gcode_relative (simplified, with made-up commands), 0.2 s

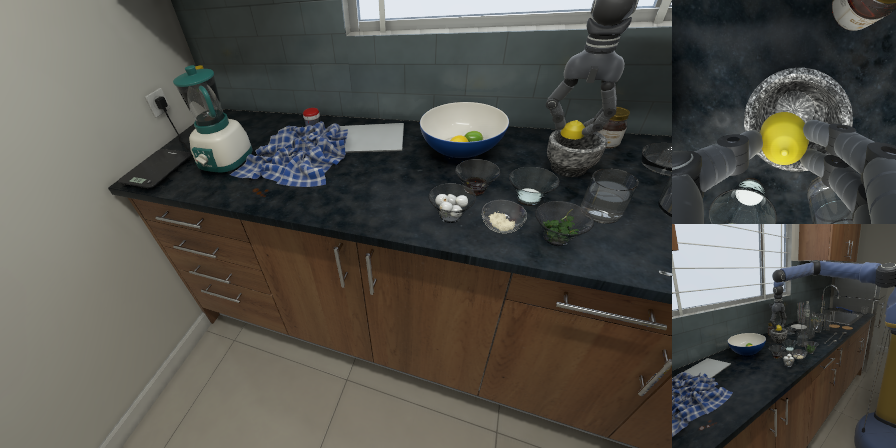R 403 -869 136, 0 1 -100, -99 12 0, 36, tips 0 -31 176, 15 27 178, -15 28 178. Camera 570 124 641, 37 -65 -66, -91 -38 -14

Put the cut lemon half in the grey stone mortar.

G91 G1 X-10.3 Y-6.0 Z-4.1 A0.0 B0.0 C-0.1 S21.9
